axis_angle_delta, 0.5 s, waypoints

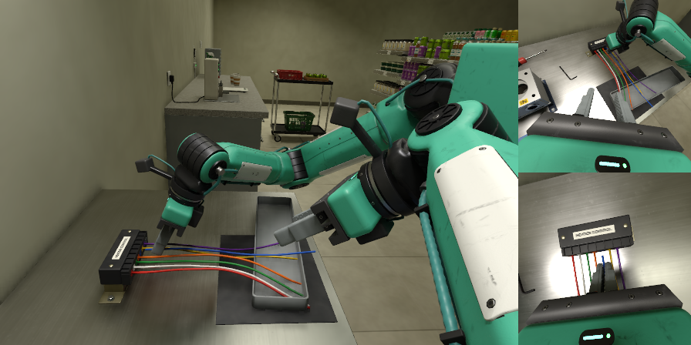R 604 -285 56, 42 -4 -91, -11 -99 -1, 3. L 407 -68 221, 52 -53 -67, -71 -70 0, 40. Camera 536 276 441, -20 -91 -37, -98 19 6

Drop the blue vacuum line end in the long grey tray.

right position: -1.8 -1.3 5.1; rotation: -0.01 0.07 -1.00 5.4; gripper: 0.0
